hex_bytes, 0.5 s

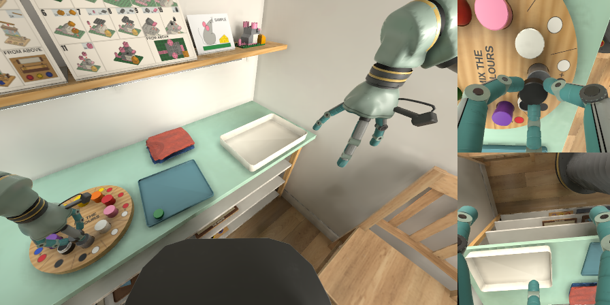R 302 267 320, 0 100 0, -100 0 -1, 142, tips 0 -82 147, 71 41 147, -71 41 147. L -470 519 177, 1 100 0, 95 -1 -33, 31, tips 0 22 145, 20 -11 145, -22 -12 146. Base. Camera 1381, 0 69 72, 100 0 0

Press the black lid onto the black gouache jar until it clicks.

7FC8028018078018000008008008008008008008008008006DB6EF7FE80A7F587FE35800800800800800800800800800800800800
